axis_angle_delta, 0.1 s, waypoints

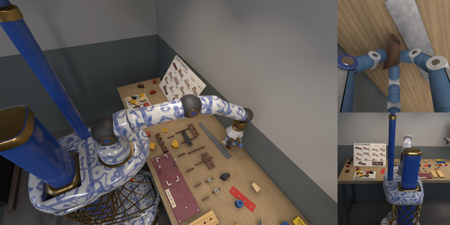R 685 -132 40, 0 0 -100, -56 83 0, 18, tips 0 -20 146, 15 9 146, -12 8 146. Base. Camera 109 -413 842, 32 60 -74, 90 -43 4

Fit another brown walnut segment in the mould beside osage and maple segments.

position: -2.8 3.4 2.4; rotation: 0.00 0.00 -1.00 8.5; gripper: 0.3; thumb: 0.0 0.8 -0.4; index: -0.8 -0.6 -0.4; middle: 0.7 -0.5 -0.4
base: 0.0 0.1 0.0
